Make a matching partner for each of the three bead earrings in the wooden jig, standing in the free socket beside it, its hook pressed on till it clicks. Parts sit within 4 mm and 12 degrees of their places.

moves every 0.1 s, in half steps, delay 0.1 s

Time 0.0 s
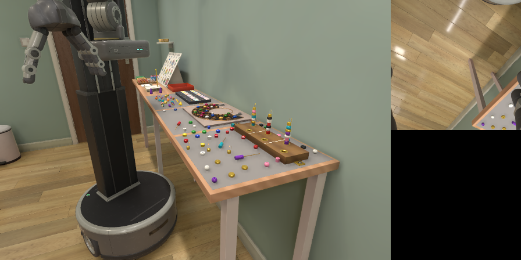C522 R409516410500600500565500576152t500408676i530590678m500590678r470590678e391382483

hold
Ri500503499r500503499
Ri500513494r500513494
Ri500520490r500520490
Ri500528482r500528482
Ri500522485r500522485
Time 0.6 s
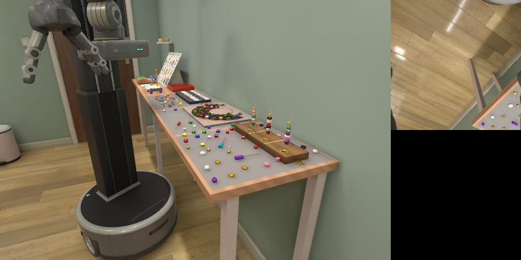C522 R409516410500600500565500576152t500408676i530605672m500590678r470605672e391382483

Ri500515489r500515489
Ri500508494r500508494
hold
Rt500501500m500499500
R504502504500498500500t500509500m500491500
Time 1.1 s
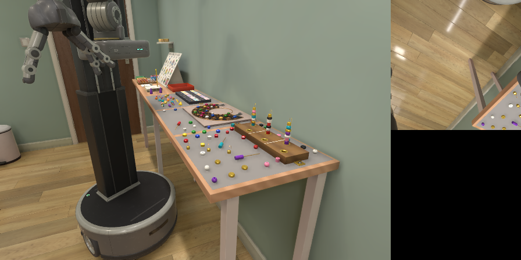C522 R409516410500600500565500576152t500407676i530624658m500590678r470624658e391382483

R512504514500492500500t500512500m500488500
R526510527500484500500t500511500m500489500
R542518542501476499500t500509499m500490499
R556524555501470499500t500508499m500489499
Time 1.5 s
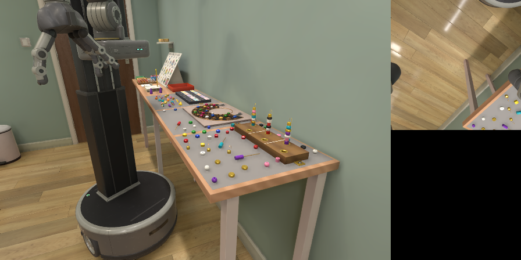C522 R413518414500600500558500582135t500419676i530624658m500577679r470624658e392382484

R562526563501464499500t500507500m500489500
R565526569503460500500t500507500m500488500
R566528570503460500500t500507500m500488500
R566530567501462499500t500508500m500488500
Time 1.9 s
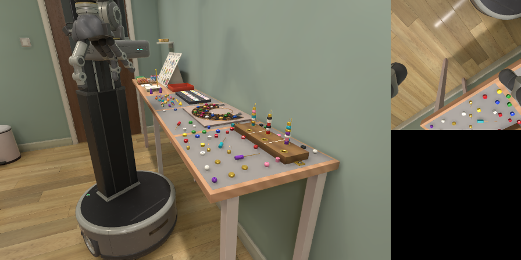C522 R427524428500600502532498595113t500427676i530624658m500564678r470624658e396381485

R566528567501462499500t500508500m500488500
R566528567503462500500t500508499m500488499
R566528567503460500500t500509500m500488495
R567528568503460500500t500509500m500488489
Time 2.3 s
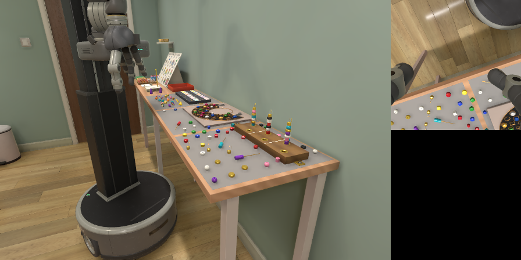C522 R442530443499600503503497600090t500436676i530624658m500549678r470624658e401381485

R566528567503462500500t500510500m500486483
R566528567501462499500t500510500m500489487
R562526563501464499500t500510499m500490492
R553522555503468500500t500511493m500491498
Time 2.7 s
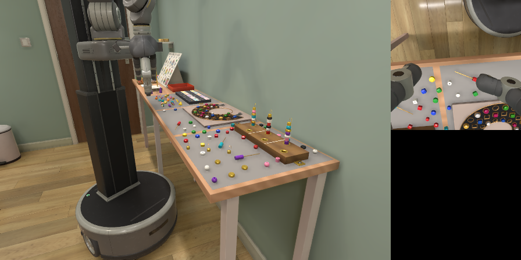C522 R456536458498600503473496596063t500446676i530624658m500533661r470624658e410384481

R543518545503476500500t500512488m500494499
R531514531501482499500t500512484m500496500
R520508519501488499500t500513487m500498500
R510504510t500510492
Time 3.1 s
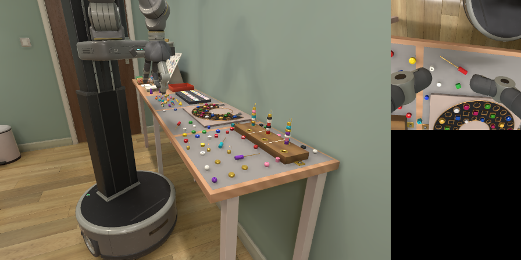C522 R465540467497600504457495590041t500461663i530624658m500526660r470624658e417386479

Rt500507497
Rt500505500
Rt500494504m500499500
Rt500503501m500500501
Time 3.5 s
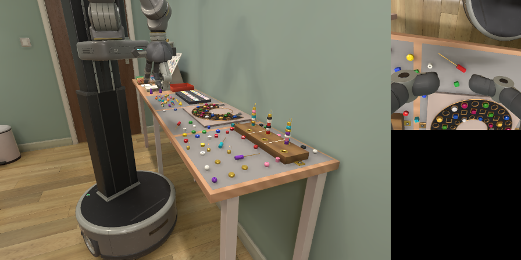C522 R466541467498600505456495590032t500470658i530624658m500525660r470624658e418387478

Rm500501500 B500500497
Rm500501500 B501500489
B501500478
R499500499 B502500466
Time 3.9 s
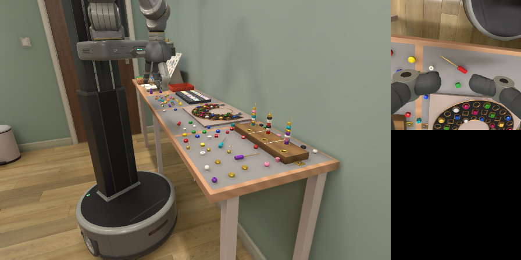C522 R464541466498600505458495591030t500471659i530624658m500525660r470624658e417387478

B503500456
B504500447
Rm500499500 B504500440
R499500499 B504500434
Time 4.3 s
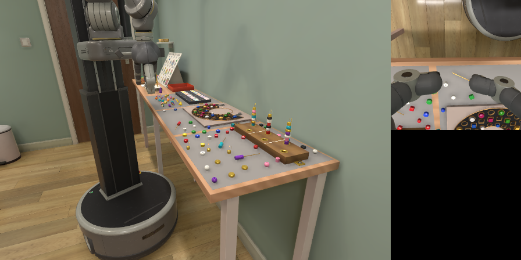C522 R454541454498600505471495596030t500472658i530624658m500525660r470624658e410387474

B504500429
B504500425
B505500422
B505500422
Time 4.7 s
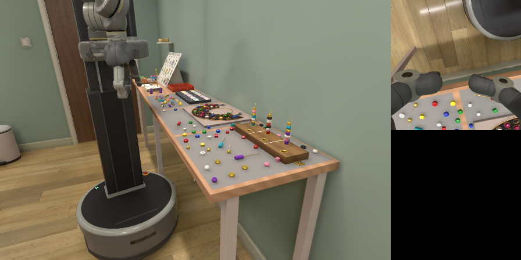C522 R435541440500600505493495600029t500473658i530624658m500525660r470624658e397387469

B505500424
B505500427
B504500431
B504500436
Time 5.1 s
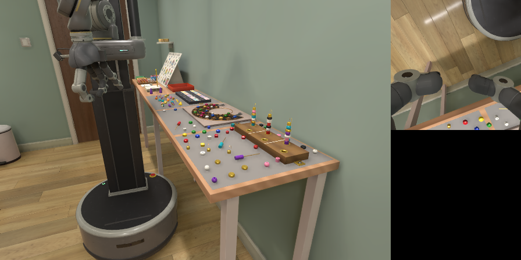C522 R413541430501600505516495599029t500473658i530624658m500525660r470624658e383387467

B504500444
B503500453
B502500463
R501498501 B502500473
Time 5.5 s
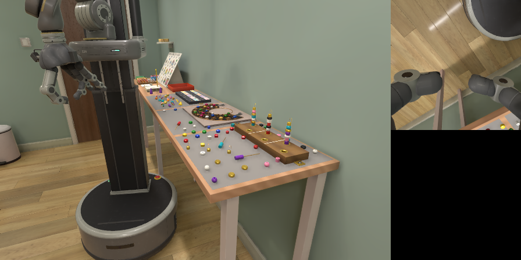C522 R397541426502600505532494595029t500473658i530624658m500525660r470624658e371387467

B501500483
R503500500 B501500493
B506500500
B514500502
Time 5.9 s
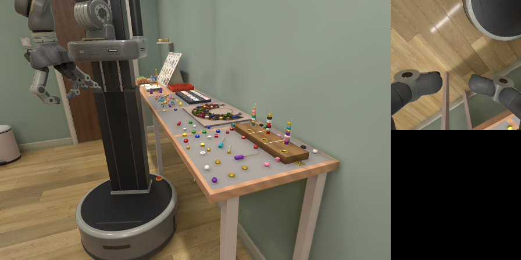C522 R392540426502600505536495593029t500473658i530624658m500525660r470624658e368387468

B524500501
B533500499
B541500499
B548500499
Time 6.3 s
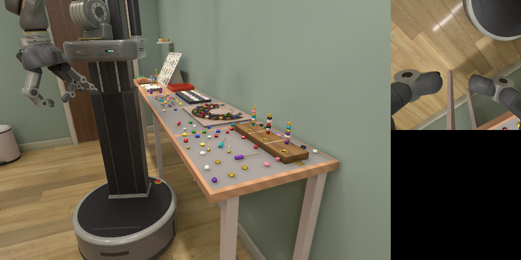C522 R393540414502600505536495593029t500473658i530624658m500525660r470624658e369387458

B554500499
B560500499
B564500499
B567500500
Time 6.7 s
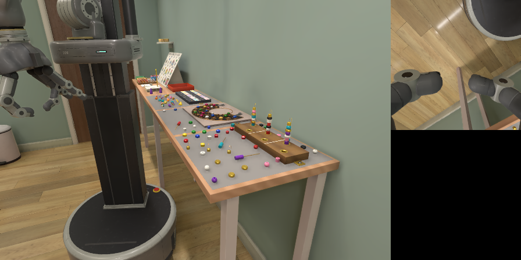C522 R394540389502600505536495593029t500473658i530624658m500525660r470624658e370387435

R500500500500498500500 B568500500
R500500500 B568500500
B566500500
B564500500
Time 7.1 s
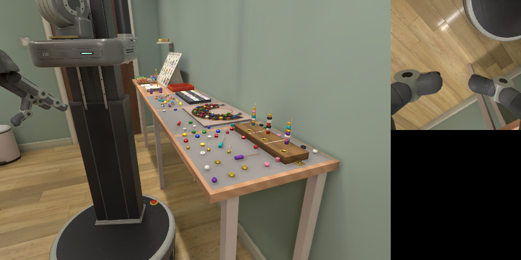C522 R396541359502600505535495593029t500473658i530624658m500525660r470624658e371387405

B561500500
B556500500
B549500500
B541500500
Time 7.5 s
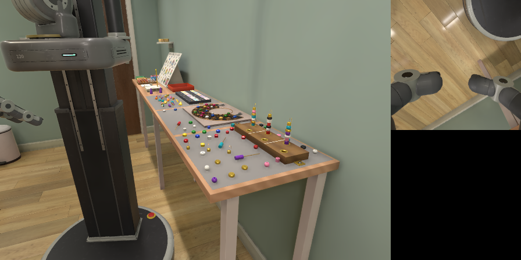C522 R397541333502600505535495593029t500473658i530624658m500525660r470624658e372387378

B534500500
B525500500
B516500500
hold
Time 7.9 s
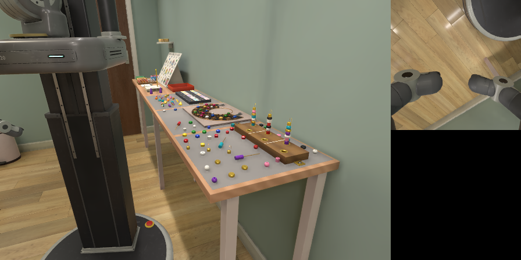C522 R397541319502600505535494593029t500473658i530624658m500525660r470624658e373387363

B501500505
B500500513
B502500523
B502500533
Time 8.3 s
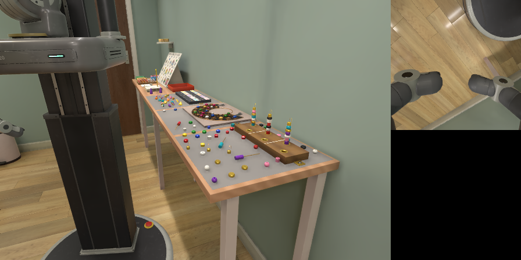C522 R400540319502600505533495594029t500473658i530624658m500525660r470624658e374387361

R503500500 B503500542
B503500550
B503500557
B503500563
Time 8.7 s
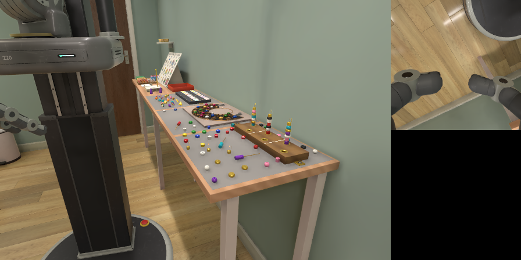C522 R414541319501600505520495598029t500473658i530624658m500525660r470624658e382387357

B504500569
B505500573
B505500576
B505500578
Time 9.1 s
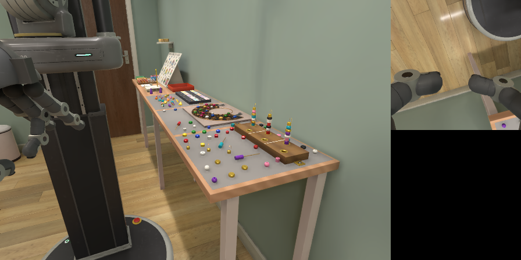C522 R437541324500600505499495600029t500473658i530624658m500525660r470624658e396387354

B505500580
B505500580
B504500578
B504500575
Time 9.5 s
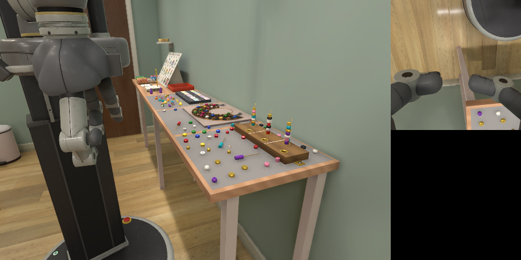C522 R460541335499600505474495597029t500473658i530624658m500525660r470624658e413387354

B504500572
B504500567
B504500561
B504500554
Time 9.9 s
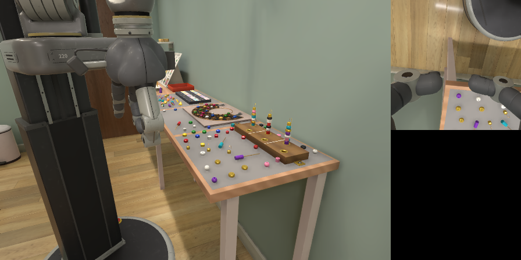C522 R478541349498600505454495589029t500473658i530624658m500525660r470624658e428387358

B503500546
B502500538
B502500529
B501500519
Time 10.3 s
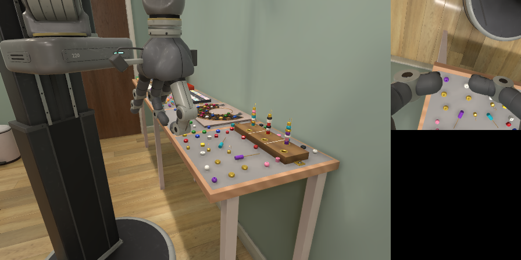C522 R487540359497600504443495582029t500473658i530624658m500525660r470624658e438387363

R500500497 B501500509
hold
hold
R500500500
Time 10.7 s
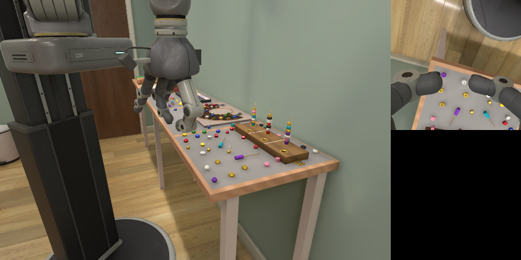C522 R489540361497600504441495580029t500473658i530624658m500525660r470624658e440387364

hold
hold
R506504511500494500500
R512512525501488501500
R524522547501480501500
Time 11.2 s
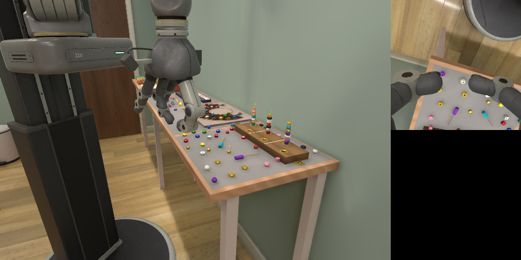C522 R490541363497600504438495579029t500473658i530624658m500525660r470624658e440387364

R533530567501472501500
R538536582497468503500e574528512
R543538589495466506500e587534524
R543538589490468510500e592540531
